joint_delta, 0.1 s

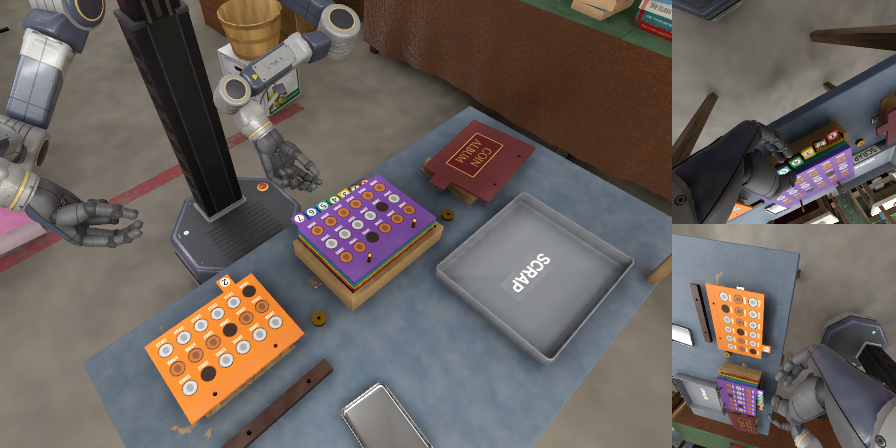R joints 61 59 -38 74 80 -105 119, 536 -353 213, 49 85 -20, -10 -18 -98, 19, tips 15 30 124, 24 64 125, 6 64 125, -10 40 66, -22 40 59. L joints 3 64 -93 85 17 -90 -84, 555 -3 89, 98 19 -10, 10 1 100, 19, tips 15 -30 124, 23 -64 126, 6 -64 125, -10 -40 66, -22 -39 60. Torso joints 569. Base. Camera 1068 -374 727, -48 40 -79, 66 75 -2

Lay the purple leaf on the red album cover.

R500498499500499501499501t500500500i500501500m500500499r500500500l500500500 L399506531404513516505499t500500500i500500500m500500501l500500500 T501 B500500500
